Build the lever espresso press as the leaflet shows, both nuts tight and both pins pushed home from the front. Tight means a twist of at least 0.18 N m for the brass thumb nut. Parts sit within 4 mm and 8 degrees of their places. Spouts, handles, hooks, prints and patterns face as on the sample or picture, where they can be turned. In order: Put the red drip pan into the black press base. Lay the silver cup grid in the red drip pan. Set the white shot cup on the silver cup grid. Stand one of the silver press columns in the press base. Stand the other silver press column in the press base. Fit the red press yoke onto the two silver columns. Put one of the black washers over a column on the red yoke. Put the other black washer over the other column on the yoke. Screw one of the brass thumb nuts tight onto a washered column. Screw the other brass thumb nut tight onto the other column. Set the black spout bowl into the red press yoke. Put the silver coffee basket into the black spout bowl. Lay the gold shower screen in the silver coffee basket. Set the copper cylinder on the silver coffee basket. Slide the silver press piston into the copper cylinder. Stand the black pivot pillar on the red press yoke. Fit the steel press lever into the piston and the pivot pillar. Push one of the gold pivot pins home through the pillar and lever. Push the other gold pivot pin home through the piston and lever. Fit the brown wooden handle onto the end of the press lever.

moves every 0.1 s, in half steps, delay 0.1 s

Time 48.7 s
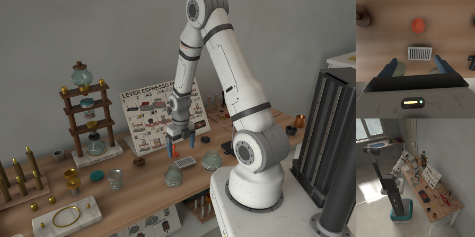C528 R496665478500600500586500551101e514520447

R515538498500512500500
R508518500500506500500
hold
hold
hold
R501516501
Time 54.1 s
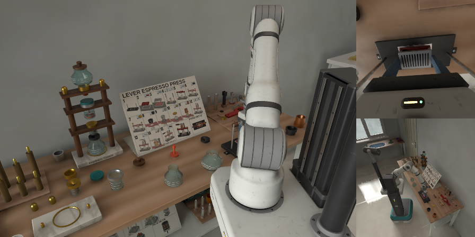C528 R577667515500600500586500551083e564531465

R501514499
R500514500
R500514500
R500512500
R500510500
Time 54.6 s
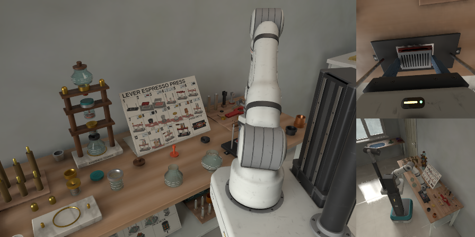C528 R577670515500600500586500551083e565532466

R500506500
hold
hold
R500500500500498500513
R500498500
R500498500500500500500
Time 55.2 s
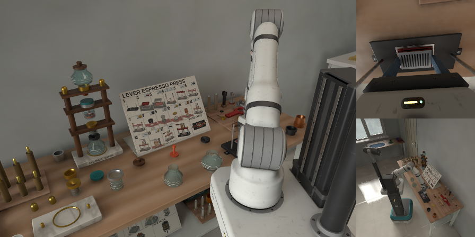C528 R577671515500600500586500552089e565533467

hold
hold
R500492500
R500486500
R500488500
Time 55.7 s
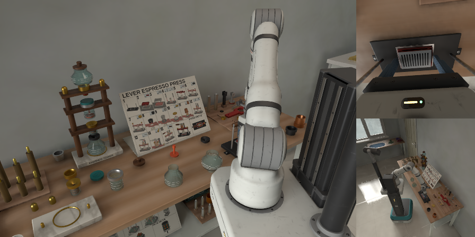C528 R577670515500600500586500551096e565532466

hold
hold
R497476497500500500494
R494448495
R485416489500502500500
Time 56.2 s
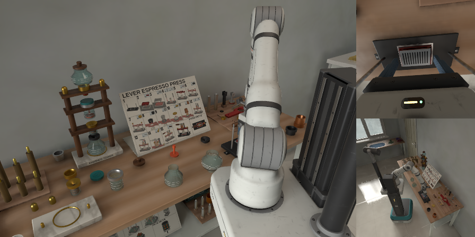C528 R576666515500600500586500551096e564531465

R478400485500504500494
R471390482500504500494
R462396474500506500494
R443420462500508500494
R422448449499510499494
